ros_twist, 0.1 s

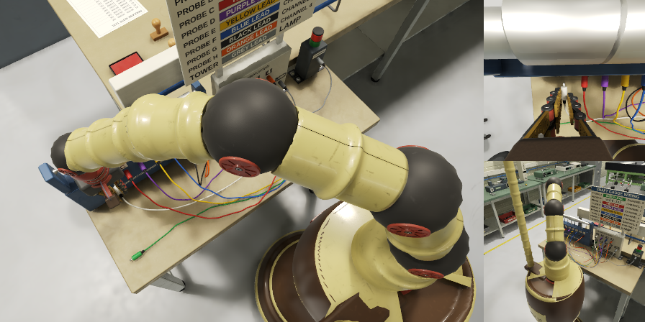R 559 438 126, 6 0 -100, 2 -100 0, 12. Camera 146 345 986, 32 -25 -92, -58 -81 2

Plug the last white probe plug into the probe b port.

twist: {linear: {x: -0.005, y: 0.000, z: -0.004}, angular: {x: 0.00, y: 0.00, z: 0.00}}
gripper: {position: 0.000}
